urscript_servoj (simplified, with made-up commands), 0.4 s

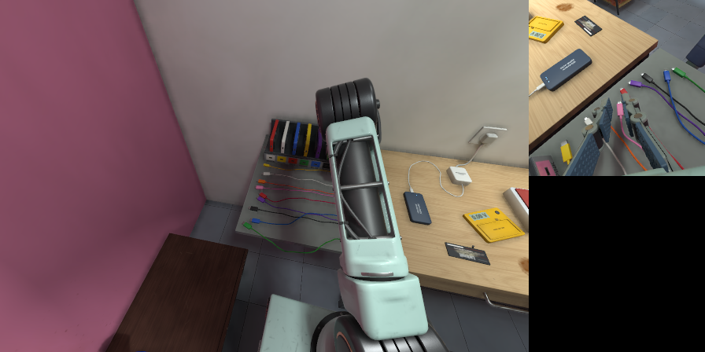R joints -20 60 -22 76 -16 73 129, 528 -97 82, -35 -59 -73, -89 46 5, 19. Torso joints 323. Base. Camera -4 154 696, 63 16 -76, 24 -97 0
servoj([-0.3463, 1.0442, -0.3851, 1.3244, -0.2870, 1.2825, 2.2493])
rq_move(220)
set_torso([0.323])
set_base([0.000, 0.000, 0.0000])

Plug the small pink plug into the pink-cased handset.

servoj([-0.3328, 1.1400, -0.3997, 1.2393, -0.2449, 1.3135, 2.3391])
